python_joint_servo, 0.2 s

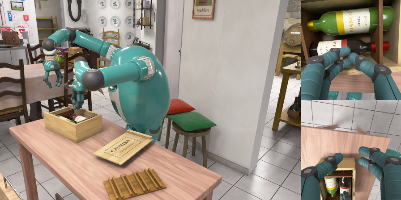R joints 119 57 -93 100 -68 81 34, 459 -123 1038, -1 -1 -100, -86 -51 1, 28, tips 0 -23 146, 12 22 146, -12 22 147. L joints 91 47 -67 126 -100 100 26, 376 90 958, 20 10 -98, 34 -94 -3, 0, tips 0 4 144, 12 -9 145, -12 -4 147. Torso joints 468. Base. Camera 576 1388 1441, -43 -84 -33, -90 44 3
right.servo_j([2.069, 0.999, -1.621, 1.752, -1.190, 1.419, 0.586])
right.gripper.move(0.028)
right.move_thumb(0.000, -0.023, 0.146)
right.move_index(0.012, 0.022, 0.146)
right.move_middle(-0.012, 0.022, 0.147)
left.servo_j([1.584, 0.828, -1.177, 2.201, -1.753, 1.738, 0.453])
left.gripper.move(0.000)
left.move_thumb(0.000, 0.004, 0.144)
left.move_index(0.012, -0.009, 0.145)
left.move_middle(-0.012, -0.004, 0.147)
torso.move(0.468)
base.move(0.000, 0.000, 0.000)

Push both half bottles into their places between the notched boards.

right.gripper.move(0.029)
left.servo_j([1.584, 0.828, -1.179, 2.201, -1.754, 1.737, 0.454])
left.move_thumb(0.000, 0.003, 0.144)
left.move_index(0.012, -0.009, 0.146)
left.move_middle(-0.012, -0.001, 0.146)
